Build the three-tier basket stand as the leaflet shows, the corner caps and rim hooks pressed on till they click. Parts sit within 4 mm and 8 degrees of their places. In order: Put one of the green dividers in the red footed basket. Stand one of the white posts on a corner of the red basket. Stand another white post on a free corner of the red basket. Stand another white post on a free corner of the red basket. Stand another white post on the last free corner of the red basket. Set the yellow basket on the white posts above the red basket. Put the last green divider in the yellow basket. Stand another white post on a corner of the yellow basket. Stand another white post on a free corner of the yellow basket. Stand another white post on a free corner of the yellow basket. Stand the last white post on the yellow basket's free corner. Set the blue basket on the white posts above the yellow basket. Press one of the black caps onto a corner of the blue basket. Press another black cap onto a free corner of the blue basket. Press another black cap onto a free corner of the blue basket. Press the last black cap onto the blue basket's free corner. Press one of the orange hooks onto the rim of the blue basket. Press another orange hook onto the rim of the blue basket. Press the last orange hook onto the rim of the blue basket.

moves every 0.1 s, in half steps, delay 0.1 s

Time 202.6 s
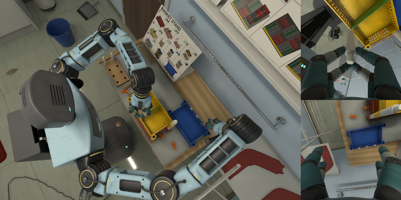C572 R572674269500600500461500592111t519434631i519566631m481566631r481434631e515646225 L495682293494593464599501486016t518515630i519483631m481494628r481506628e461651376

L562518393497508497500i500516494
L556524404497506497500t500491497i500515495m500505498r500494498
L543526427497504497500t500492497i500513495m500504498r500496498
L525530454t500493498i500511496m500502499r500498499
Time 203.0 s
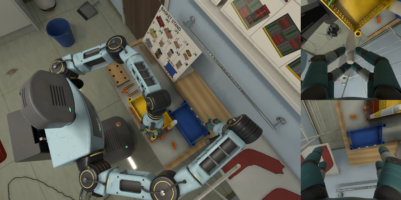C572 R573674269500600500461500592111t519434631i519566631m481566631r481434631e515646225 L506685274491593464598502480016t518515631i519483631m481494628r481506628e470652355

L510526479t500494498i500510497m500501500r500499500
L503516494499500496500t500495498i500509497r500499500
Lm500501500r500499500
Li500508498m500500499r500500499
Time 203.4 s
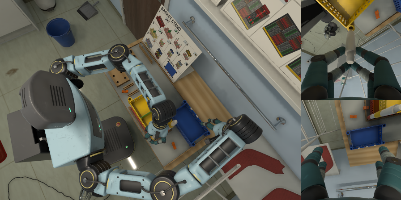C572 R572674269500600500461500592111t519434631i519566631m481566631r481434631e515646226 L510689267491593463598501479017t518515631i519483631m481493628r481507628e471654349

Lt500495499m500499500
Lm500500499
Lt500494498i500511496m500502499r500498499
Lm500503499r500497499
